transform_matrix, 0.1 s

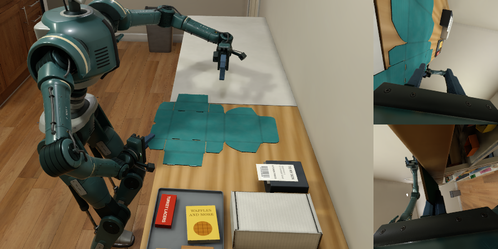R 290 -77 861, 33 95 0, 1 0 -100, 3. L 522 224 1008, 3 -96 -28, 2 -28 96, 50. Base. Camera 607 -1213 1673, -13 83 -54, 99 16 0
right matrix: 0.945 0.006 0.326 0.290 -0.326 -0.005 0.945 -0.077 0.008 -1.000 -0.002 0.861; gripper: 0.003
left matrix: 0.999 0.020 0.032 0.522 0.037 -0.281 -0.959 0.224 -0.010 0.959 -0.282 1.008; gripper: 0.050
base: 0.000 0.000 0.000

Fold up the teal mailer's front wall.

right matrix: 0.945 -0.002 0.326 0.290 -0.326 -0.003 0.945 -0.077 -0.001 -1.000 -0.004 0.860; gripper: 0.000
left matrix: 0.999 0.021 0.032 0.522 0.037 -0.282 -0.959 0.224 -0.011 0.959 -0.282 1.006
